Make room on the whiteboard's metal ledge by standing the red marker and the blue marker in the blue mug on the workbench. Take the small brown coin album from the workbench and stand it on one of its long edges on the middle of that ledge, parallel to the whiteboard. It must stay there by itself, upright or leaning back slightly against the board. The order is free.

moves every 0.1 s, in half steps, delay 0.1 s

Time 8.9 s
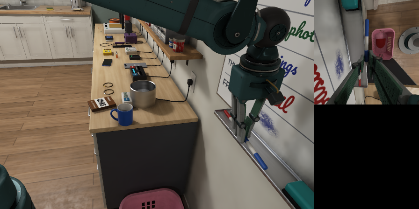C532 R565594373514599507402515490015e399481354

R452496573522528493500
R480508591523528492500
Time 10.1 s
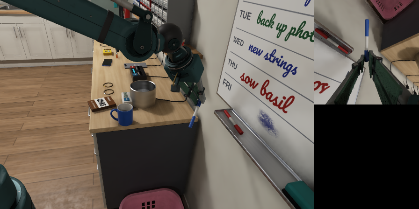C532 R543601430551580532425524562015e367477352

R423512568524526489500
R419514566522526490500
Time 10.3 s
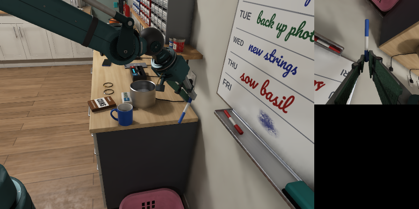C532 R534602437559574532434521572015e361477350

R412512559523526492500
R406512553522524493500
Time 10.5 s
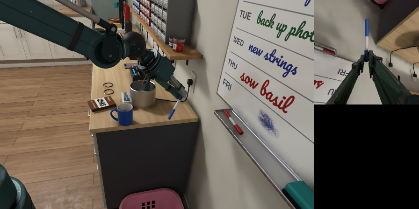C532 R525603444565569531443518580015e356477346

R404512547519520493500
R407512540519520493500
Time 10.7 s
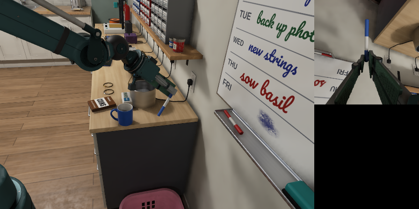C532 R514605449571564530451514586015e352478342

R408510535518518495500
R410510534517518496500
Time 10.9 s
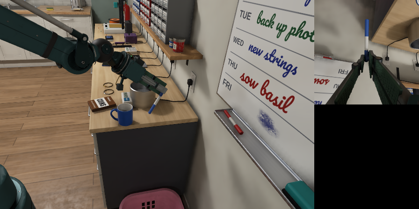C532 R504605453575559528459509591015e350478338

R415510531514518496500
R416510528514516496500
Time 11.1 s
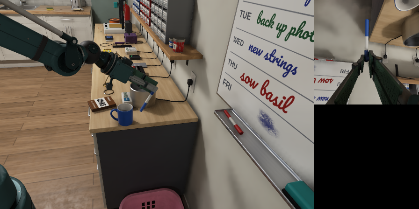C532 R494606456579556526466505594015e351478336

R417510527514516496500
R417510527512516497500
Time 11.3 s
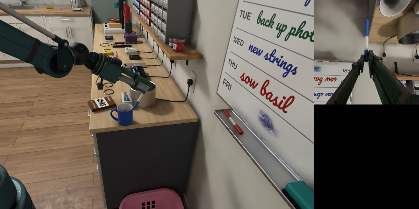C532 R485607459582552523473500596015e352478334

R422508526512514497500
R430508521511514498500
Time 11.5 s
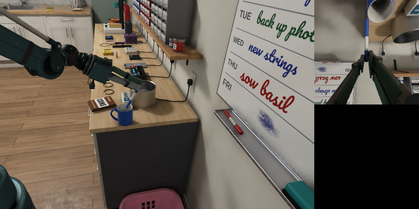C532 R476608462585549521478496598015e355478334

R444506517509512499500
R469504511
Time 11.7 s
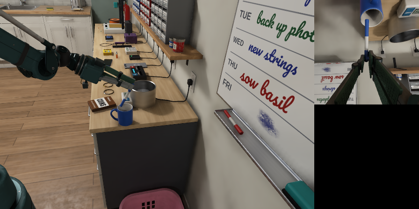C532 R469609464586547519483492598015e357478336

hold
R503502501
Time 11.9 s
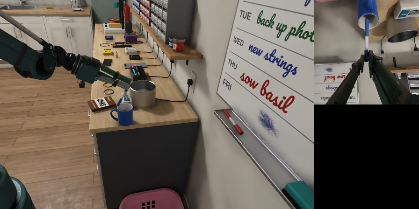C532 R468609464586547518484492598015e357478336

hold
R500500500
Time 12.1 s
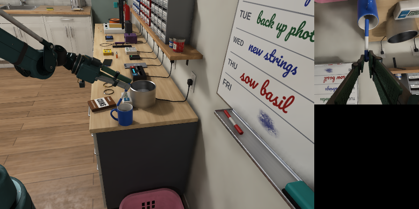C532 R468609464586548519483492598015e357478336

hold
R509502503
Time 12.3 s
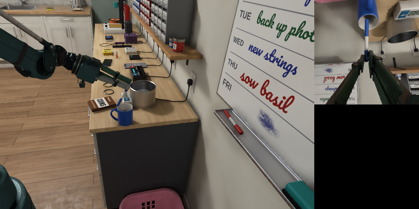C532 R468609464586548519483492598015e357478336

R529506508497500499500
R537518510494500499500
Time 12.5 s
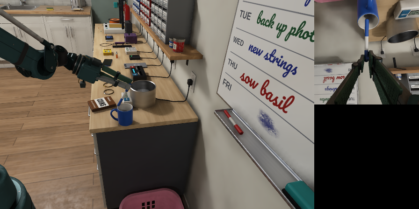C532 R471610465586548518483493598015e358478338

R527538509
R512556507
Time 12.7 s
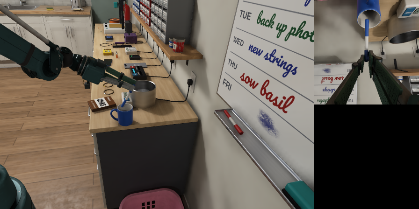C532 R474614466586547518483494598015e361477345

R497564502
R487564501
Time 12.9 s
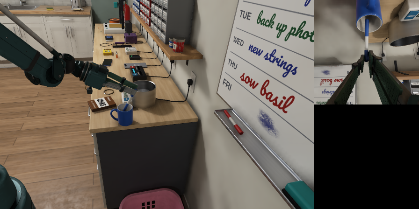C532 R474621466587546518483494598015e365477354

R486564500498502504500
R488556500
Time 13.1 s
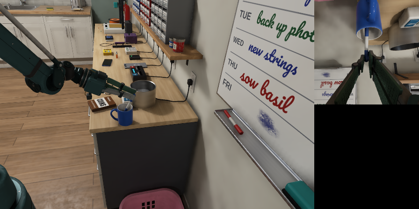C532 R473628466587545518483494598015e368478363

R490544499
R493530500
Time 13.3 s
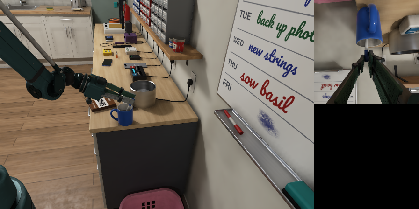C532 R471633466587546517483495598015e371478369

hold
R500502500
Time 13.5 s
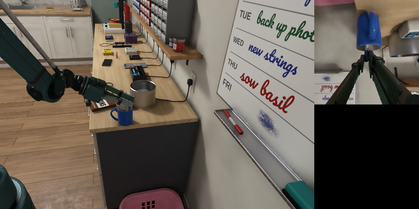C532 R471635466587547517484495599015e371479371

hold
hold
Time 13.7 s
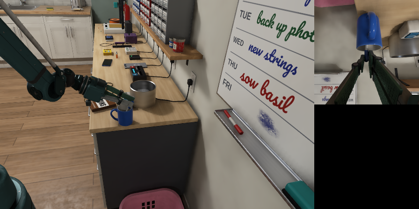C532 R471635466586547517484495599015e371478370

R500500500500500500511
hold
hold
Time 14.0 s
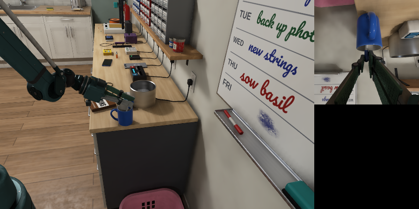C532 R471635466586547517484495599015e371478370

hold
hold
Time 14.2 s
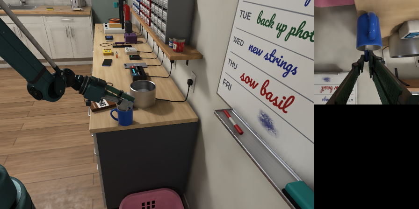C532 R471635466586547517484495599027e371478370

hold
hold
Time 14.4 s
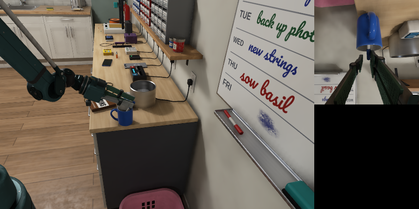C532 R471635466586547517484495599026e371478370

hold
R482482495
R469462489501502502500
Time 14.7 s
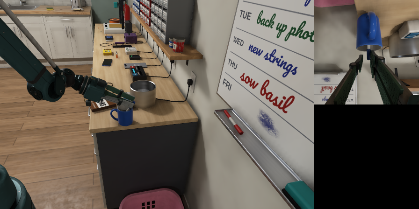C532 R471634466586547517484495599026e370478368

R480448472504508507500
R508448461509514511500
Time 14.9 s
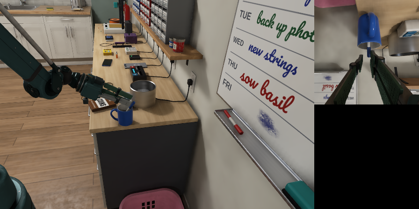C532 R467629464586549515486494599026e366477357

R539454449513520513500
R564464445514526515500
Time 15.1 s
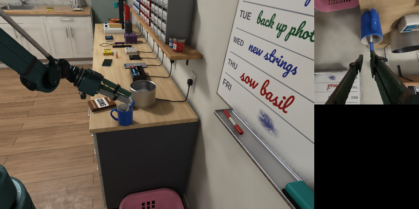C532 R469623459584553512493490599026e361477346

R577468441515528516500
R578468443515528516500
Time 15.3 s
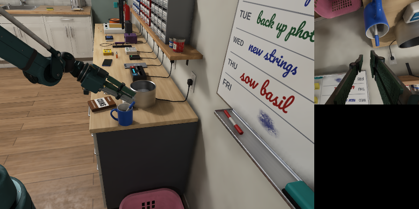C532 R477620453581559506504484599026e358477341

R578470443514528515500
R578470443514528515500
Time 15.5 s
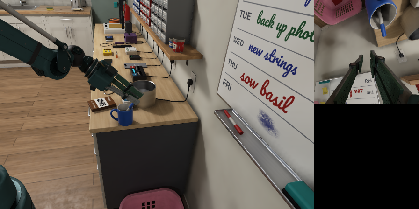C532 R485616447576565502515479597026e355478339

R577468441514530515500
R578468443514530515500
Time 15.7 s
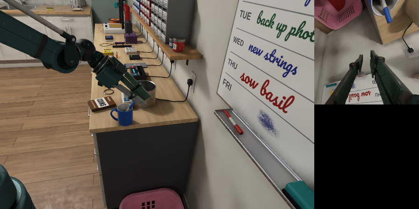C532 R493613440571570498527475593026e353478339

R578470443513530513500
R577470441513530513500
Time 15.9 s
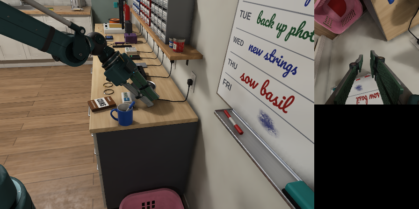C532 R502610434565575495539472588026e353478341

R576470444514528515500
R578470443512528516500
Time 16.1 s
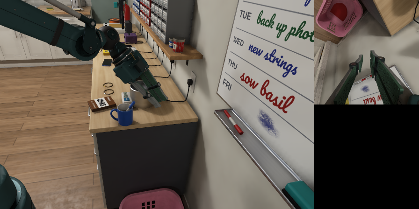C532 R510606428559580493550471582026e354477343

R579470442512530516500
R578470443512530516497
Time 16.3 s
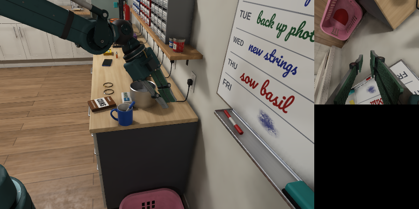C532 R518603422552585491560470574026e357477347

R578468443512528516500
R578470443512528516500
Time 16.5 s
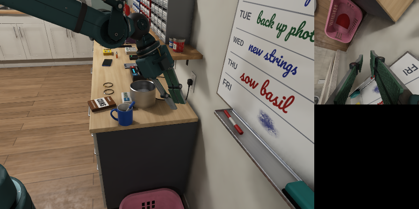C532 R526600416545589491570471566026e362477350

R578470443512530516500
R576470444512530516500
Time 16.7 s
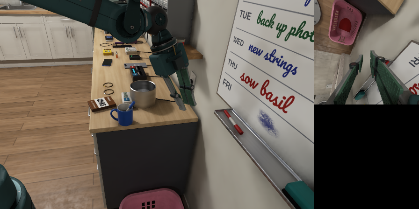C532 R535596409538592492578473556026e369477353

R576470444512528516500
R578470443512528516500
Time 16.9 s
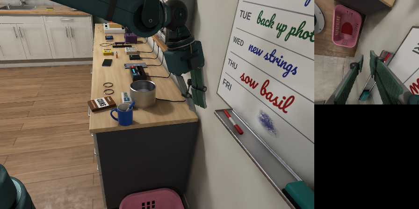C532 R543593403530595494586476545023e377478355

R580476447512526519500
R582482450511526517500
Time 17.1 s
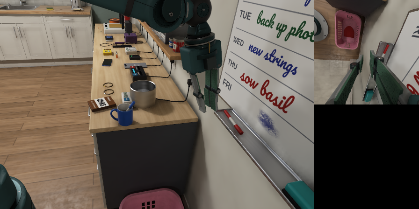C532 R551590397522597496592480535024e387479357

R585500458511524514500
R582516469510520512500
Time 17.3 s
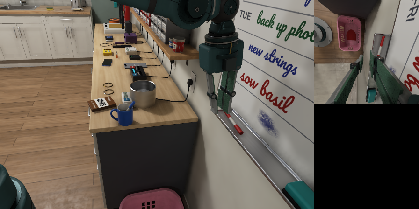C532 R561588391515599499596486525023e398481358

R571524481505516508500
R551522491503510505500
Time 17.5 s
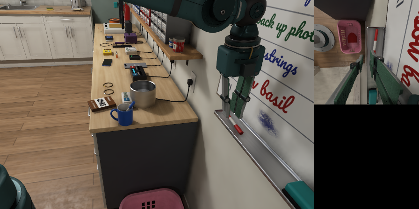C532 R570590388510600502598490518024e409484359

R528512496
R511504498501502497500
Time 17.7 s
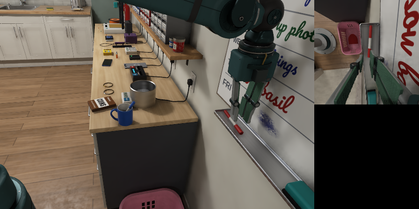C532 R574593387507600503599492515024e413486359

hold
hold
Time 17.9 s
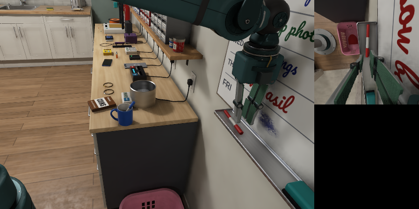C532 R575593387508600504599492514024e413486359

hold
hold
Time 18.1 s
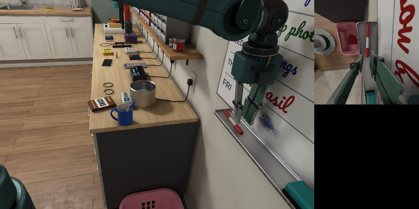C532 R575593387509600503599491514023e412485359

R504516502
R507530503
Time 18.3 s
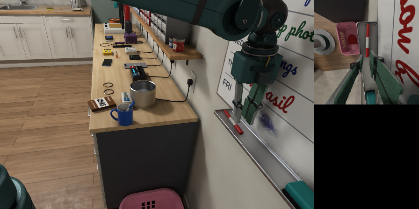C532 R575593387509600503599491514024e413486359

R509540503
R507542500
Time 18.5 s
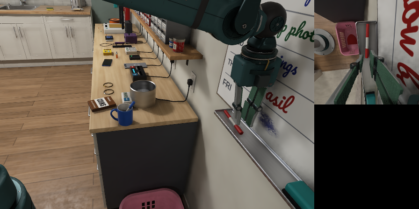C532 R576597388509600503599491514023e415486359

R507538500
R503528501
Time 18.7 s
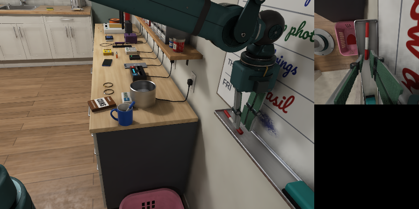C532 R577602388509600503599491514023e416487360

R501518502
R501510502
